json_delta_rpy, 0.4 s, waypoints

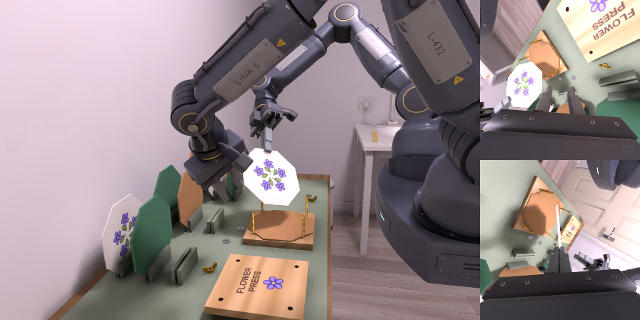R 454 -86 1024, -14 76 -64, -57 46 68, 1. L 489 152 1002, -7 -56 -82, 63 61 -47, 30. Base. Camera 299 776 1252, 25 -93 -28, -97 -24 -5

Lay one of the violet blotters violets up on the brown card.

{"right": {"position": {"x": -39.9, "y": -17.7, "z": -36.2}, "rotation": {"roll": 12.3, "pitch": 16.3, "yaw": -16.8}, "grip": 0.00}, "left": {"position": {"x": 89.7, "y": 41.0, "z": 35.0}, "rotation": {"roll": 13.3, "pitch": -8.5, "yaw": -24.1}}, "base": {"forward": 0.0, "left": -0.1, "turn_left": 0.0}}
